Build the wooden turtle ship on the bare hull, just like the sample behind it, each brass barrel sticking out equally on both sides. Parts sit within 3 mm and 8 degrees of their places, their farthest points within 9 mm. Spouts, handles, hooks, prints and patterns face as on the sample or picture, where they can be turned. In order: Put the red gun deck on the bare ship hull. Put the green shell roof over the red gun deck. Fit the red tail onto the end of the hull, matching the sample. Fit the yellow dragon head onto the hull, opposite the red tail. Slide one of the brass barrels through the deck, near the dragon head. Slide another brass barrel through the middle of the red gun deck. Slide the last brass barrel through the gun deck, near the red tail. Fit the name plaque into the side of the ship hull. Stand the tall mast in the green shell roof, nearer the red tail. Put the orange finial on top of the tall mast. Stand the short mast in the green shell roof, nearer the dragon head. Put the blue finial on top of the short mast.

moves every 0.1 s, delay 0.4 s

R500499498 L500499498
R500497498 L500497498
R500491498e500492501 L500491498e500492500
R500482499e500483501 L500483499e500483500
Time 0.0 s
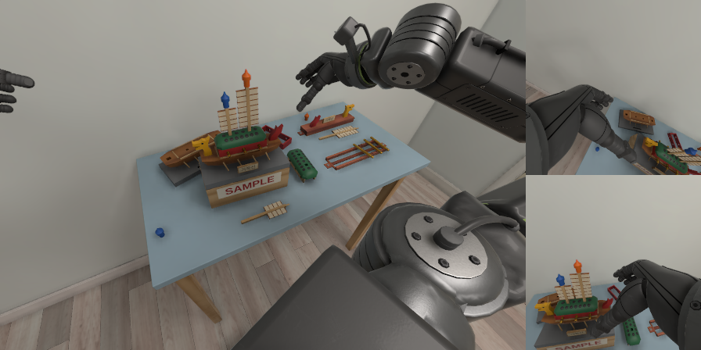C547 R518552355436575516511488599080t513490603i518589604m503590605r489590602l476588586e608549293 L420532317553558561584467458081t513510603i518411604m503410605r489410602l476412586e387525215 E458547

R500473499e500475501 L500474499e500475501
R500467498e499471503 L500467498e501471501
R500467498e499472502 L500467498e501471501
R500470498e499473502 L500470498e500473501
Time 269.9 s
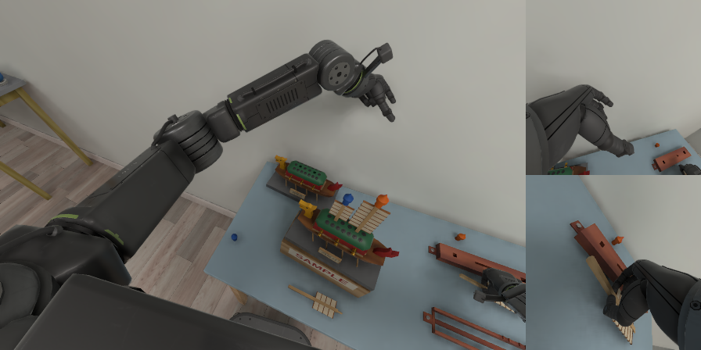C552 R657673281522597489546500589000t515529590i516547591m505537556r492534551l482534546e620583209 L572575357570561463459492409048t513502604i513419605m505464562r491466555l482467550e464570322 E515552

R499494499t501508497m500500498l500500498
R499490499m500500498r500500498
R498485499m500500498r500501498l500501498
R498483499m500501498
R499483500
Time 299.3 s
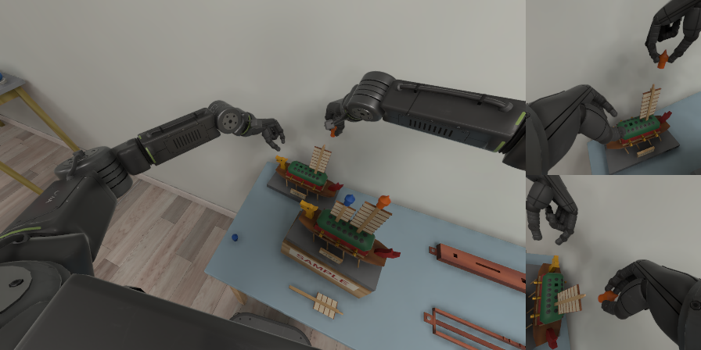C552 R547601369519598509476496597013t513525604i520550605m504551605r491535547l482535543e596546284 L512618371554581476453505412011t513478604i513444605m505463562r492466555l482467550e419583312 E515552

R500507498
hold
hold
hold
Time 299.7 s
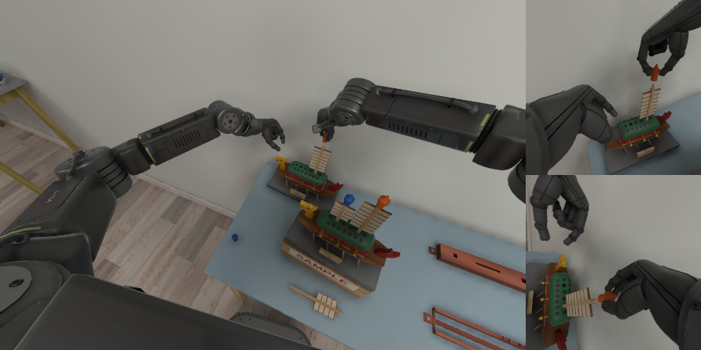C552 R545608370520598505477499597013t513525604i520550605m504551605r491535547l482535543e590549288 L512618371554581476453505412011t513478604i513444605m505463562r492466555l482467550e419583312 E515552

Rt500512497i498494498r500501500
hold
R501499498
R502499498
hold
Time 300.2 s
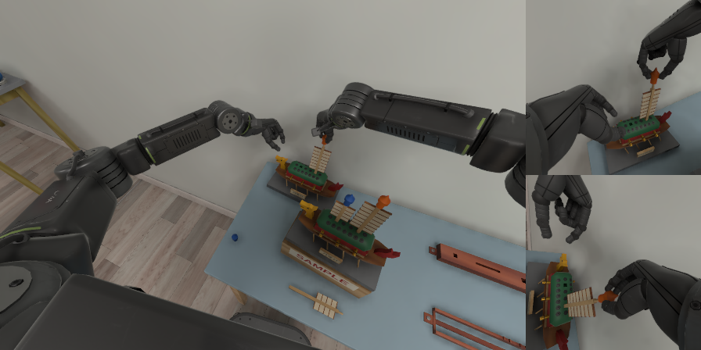C552 R545609370520598506477499597013t513525604i520550605m504551605r491535547l482535543e590550289 L512618371554581476453505412011t513478604i513444605m505463562r492466555l482467550e419583312 E515552

hold
hold
R500500498
R500501498
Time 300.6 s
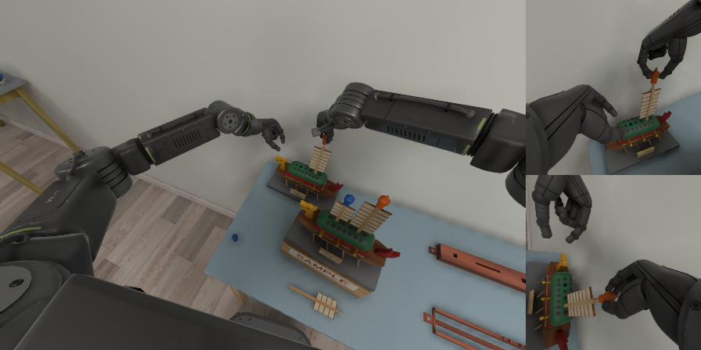C552 R545609370520598506477499597013t512524604i520550605m504551605r491536547l482535543e591550288 L512618371554581476453505412011t513478604i513444605m505463562r492466555l482467550e419583312 E515552

R500502498e498499501
R501503498
R501504499
R501505498
R500505498
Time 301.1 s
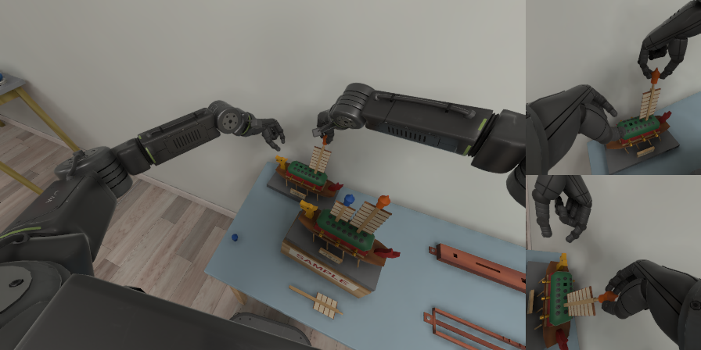C552 R545609369520598506477499597013t512524604i519550605m504551605r491536547l482535543e591550288 L512618371554581476453505412011t513478604i513444605m505463562r492466555l482467550e419583312 E515552

R500505498
hold
hold
hold
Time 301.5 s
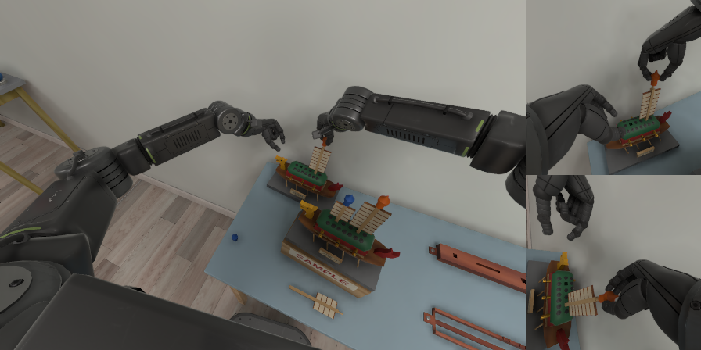C552 R545611369520598506477499597013t512524604i519550605m504551605r491536547l482535543e591550288 L512618371554581476453505412011t513478604i513444605m505463562r492466555l482467550e419583312 E515552

hold
hold
Rt501516495i499492497m501492496
R500500499t503526489i498487495m500487493
R500501499t504532484i497484493m499484491
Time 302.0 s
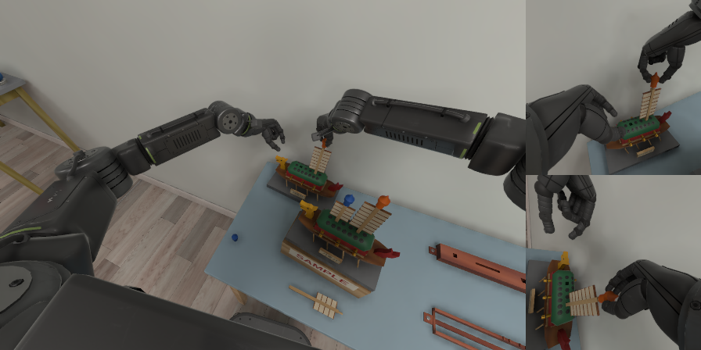C552 R545612369520598506477499597013t512524604i519550605m504551605r491536547l482535543e590551289 L512618371554581476453505412011t513478604i513444605m505463562r492466555l482467550e419583312 E515552

R500503499
R501504499t504532485i498483493m501484492
R501504499t503531485i499481492m504485492
R501505498
R500504498
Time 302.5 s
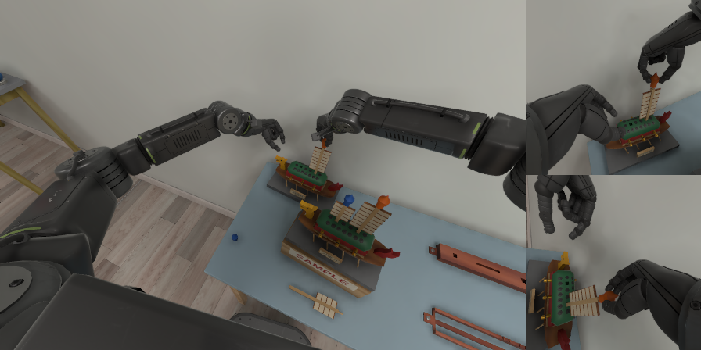C552 R545612369520598506477499597012t512526604i519550605m503550605r491536547l482535543e590551289 L512618371554581476453505412011t513478604i513444605m505463562r492466555l482467550e419583312 E515552

R500503498t500533484m498486493
hold
hold
hold
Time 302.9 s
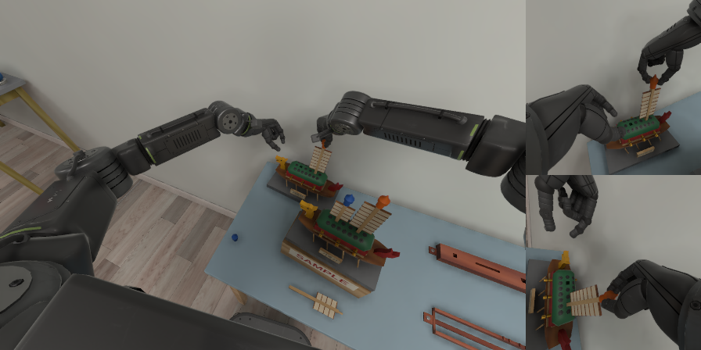C552 R545614370520598506477499597012t514525604i515551605m506550604r491536547l482535543e590552289 L512618371554581476453505412011t513478604i513444605m505463562r492466555l482467550e419583312 E515552

R502502500499500501500
R502502500498500502500
R502503500496500503500
R502503500496500503500
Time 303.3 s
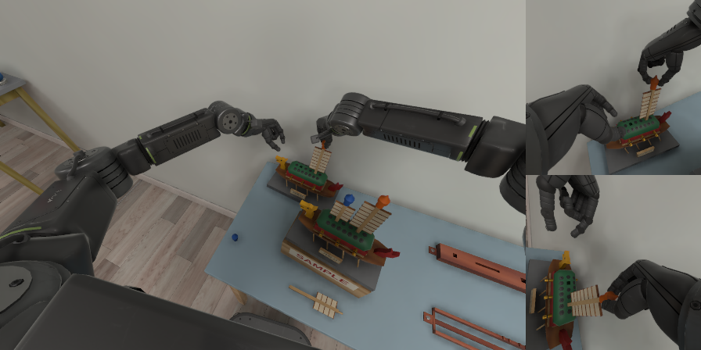C552 R545614370520598506477499597012t513525604i515550605m504549604r491536547l482535543e590552289 L512618371554581476453505412011t513478604i513444605m505463562r492466555l482467550e419583313 E515552

Rt500533484m500486493
hold
R501503499
hold
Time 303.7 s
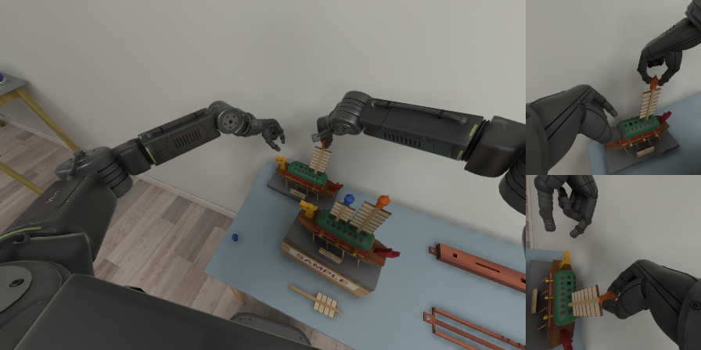C552 R545614370518598504477500597012t513525604i515550605m504549604r491536547l482535543e590552289 L512618371554581476453505412011t513478604i513444605m505463562r492466555l482467550e419583313 E515552

hold
R500502498t498527488i503485494m499489495
R500501498t497522492i503488496m499491497
R499500499t497519493i502491497m500493497
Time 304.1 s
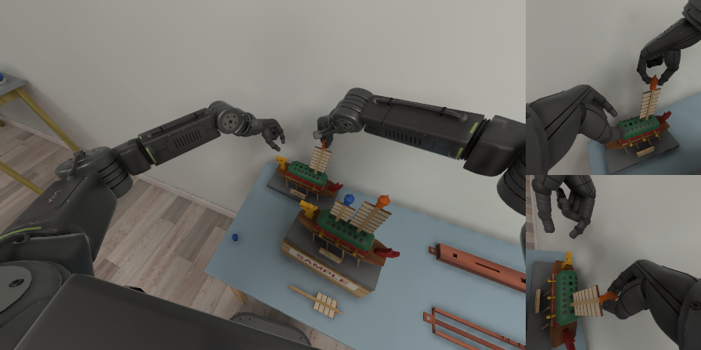C552 R545614370516599502477502597013t512524604i515550605m505549604r491536547l482535543e590553289 L512618371554581476453505412011t513478604i513444605m505463562r492466555l482467550e419583313 E515552

Rt499515495i500496499m501493497
Rt501513496i500497499
R500500498t503512497i500498499m500493497
Rt503511498m499494498
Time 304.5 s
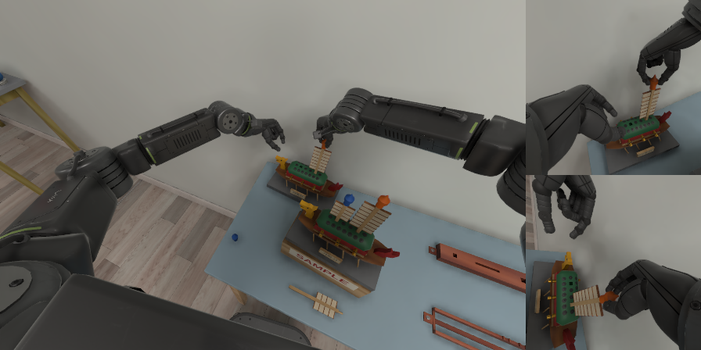C552 R545614370516599502477502597012t509525604i520549605m504550605r491536547l482535543e590553289 L512618371554581476453505412011t513478604i513444605m505463562r492466555l482467550e419583313 E515552

Rt503510498i499498500
hold
R501500499t503510498
Rt501505499i500499499m500497499
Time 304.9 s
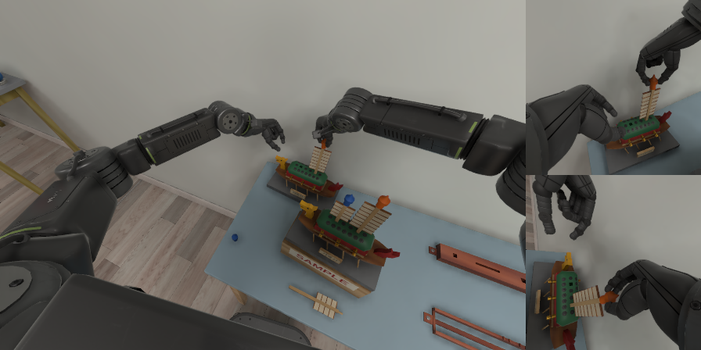C552 R545614370517599502477502597013t508525604i521549605m506551605r491536547l482535543e590553289 L512618371554581476453505412011t513478604i513444605m505463562r492466555l482467550e419583312 E515552

Rt499500500i500500499m501500500
Rt500499500i500501500m500501500
Rt500499500i500502500m500502500
Rt500498500i500503500m500502500
